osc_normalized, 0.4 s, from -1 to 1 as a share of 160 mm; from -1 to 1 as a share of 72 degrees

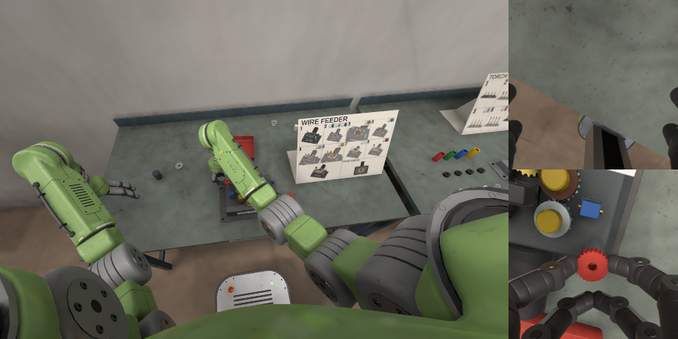R 514 49 126, 0 0 -100, -24 97 0, 19, tips 19 -18 145, 18 17 145, -18 4 146, -18 -5 146. L 418 423 203, 0 0 -100, 49 -87 0, 126, tips 18 74 147, 18 -74 147, -18 -74 147, -18 74 147. Base. Head -8 58. Camera 101 -8 830, 52 -8 -85, -14 -99 0

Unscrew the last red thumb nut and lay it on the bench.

[-0.033, 0.052, 0.006, 0.003, 0.000, 0.448, 0.94, 0.000, 0.000, 0.000, 0.000, 0.000, 0.000, 0.000, 0.000, 0.000, 0.000, 0.000, 0.000, -0.002, 0.001, 0.001, 0.000, 0.000, 0.000, -1.00, 0.000, 0.000, 0.000, 0.000, 0.000, 0.000, 0.000, 0.000, 0.000, 0.000, 0.000, 0.000, 0.000, 0.000, 0.000, 0.000, 0.000]
